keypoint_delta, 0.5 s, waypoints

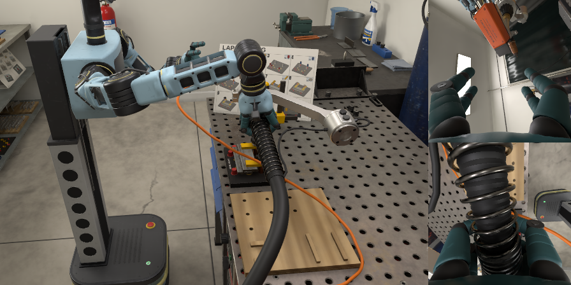R 114 510 866, 17 98 12, -98 16 7, 0, tips 18 -9 125, 19 2 125, -19 7 126, -19 -4 124. L -22 446 1280, 65 -40 -65, 65 73 20, 81, tips 19 48 131, 19 -48 131, -19 -49 131, -19 48 131. Base. Camera 777, -1 53 85, 100 1 0

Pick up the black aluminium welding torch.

R498487503498501497498501498t500510494i500481486m500478485r500515490 L473547432493552492567516540t500500501i500500500m500500500r500500500
